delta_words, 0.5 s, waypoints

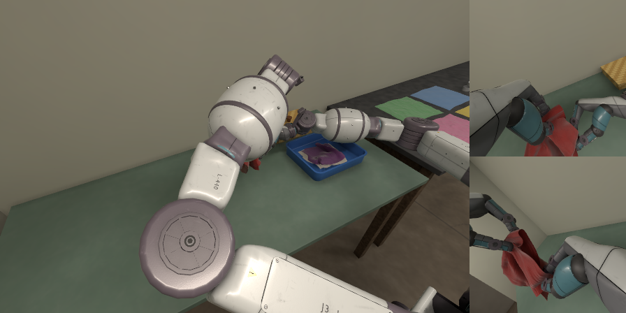R 60 557 664, -43 25 -87, -89 4 46, 0, tips 21 48 153, 33 64 155, 6 59 154. L 30 436 658, -2 100 2, 65 3 -76, 1, tips 22 -50 151, 30 -71 154, 5 -71 154. Base. Camera 773, -4 65 76, 100 5 0

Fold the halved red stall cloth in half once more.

R right 0t504528488i495481492m500492496 L right 0 close 1t501485495i499512496m501506497 B500500500
